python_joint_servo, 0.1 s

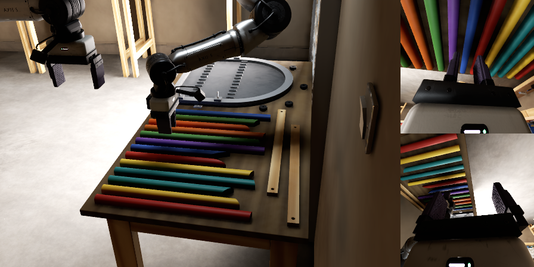R joints 65 7 -85 93 65 -92 84, 443 74 298, 0 0 -100, 0 -100 0, 94. L joints 12 46 -62 115 31 -78 -29, 276 220 92, 0 0 -100, 100 -1 0, 31. Torso joints 619. Base. Camera 1254 589 669, -83 -23 -50, -24 97 -6
right.servo_j([1.134, 0.118, -1.490, 1.615, 1.139, -1.612, 1.470])
right.gripper.move(0.094)
left.servo_j([0.206, 0.811, -1.089, 2.003, 0.548, -1.365, -0.510])
left.gripper.move(0.031)
torso.move(0.619)
base.move(0.000, 0.000, 0.000)

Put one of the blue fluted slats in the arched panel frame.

left.servo_j([0.199, 0.812, -1.091, 1.963, 0.546, -1.327, -0.528])
